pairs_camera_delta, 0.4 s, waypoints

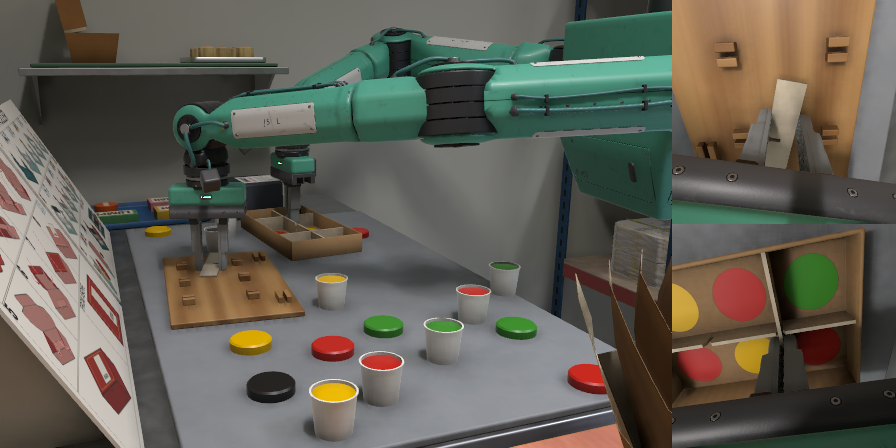R -84 -14 1317, 0 97 24, -45 -22 87, 2. L -193 58 1044, 0 97 23, -100 1 -5, 25. Base. Camera 332, 0 -97 -23

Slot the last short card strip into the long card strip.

R: position x=+0 y=-6 z=-1 rotation rx=-0.4 ry=-0.1 rz=+0.3 grip=+20 | L: position x=+0 y=-4 z=-1 rotation rx=+0.1 ry=+0.4 rz=+0.3 grip=-6 | base forward=+0 left=+0 turn_left=+0.0
